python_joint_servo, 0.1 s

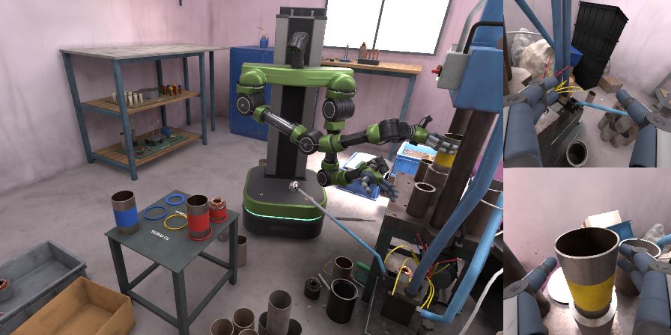R joints -59 66 53 62 -62 45, 439 590 730, 33 93 -18, 94 -34 0, 90, tips 0 -54 146, 12 54 147, -12 53 146. L joints 32 -2 134 77 -70 57, 567 334 562, 99 8 -11, 10 -97 23, 86, tips 0 52 145, 12 -51 147, -12 -51 147. Torso joints 10. Base. Camera 1541 -83 1119, -89 -7 -45, -10 99 4
right.servo_j([-1.026, 1.160, 0.921, 1.084, -1.085, 0.793])
right.gripper.move(0.090)
right.move_thumb(0.000, -0.054, 0.146)
right.move_index(0.012, 0.054, 0.147)
right.move_middle(-0.012, 0.053, 0.146)
left.servo_j([0.565, -0.043, 2.332, 1.342, -1.225, 0.996])
left.gripper.move(0.086)
left.move_thumb(0.000, 0.052, 0.145)
left.move_index(0.012, -0.051, 0.147)
left.move_middle(-0.012, -0.051, 0.147)
torso.move(0.010)
base.move(0.000, 0.000, 0.000)

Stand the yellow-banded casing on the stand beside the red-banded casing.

right.servo_j([-1.026, 1.161, 0.921, 1.081, -1.086, 0.795])
right.gripper.move(0.083)
right.move_thumb(0.000, -0.049, 0.146)
right.move_index(0.012, 0.049, 0.147)
right.move_middle(-0.012, 0.047, 0.146)
left.servo_j([0.564, -0.042, 2.333, 1.340, -1.226, 0.997])
left.move_thumb(0.000, 0.052, 0.146)
